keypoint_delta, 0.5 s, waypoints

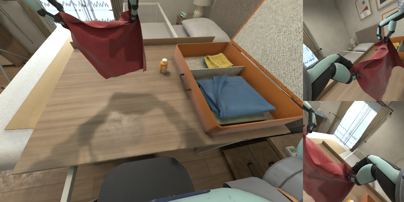R -53 117 384, -19 96 20, -22 -24 95, 0, tips 12 37 103, 18 44 105, 4 45 104. L -257 130 360, 48 88 7, -29 23 -93, 0, tips 13 -40 102, 18 -46 104, 4 -47 104. Base. Head -9 46. Camera 430, 2 84 55, 100 -3 0

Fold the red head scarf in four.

R513516493493501484489500493t502511495i499492497m500496498 L532457475445519512442522513t502493496i499508497m499503499 B500500500
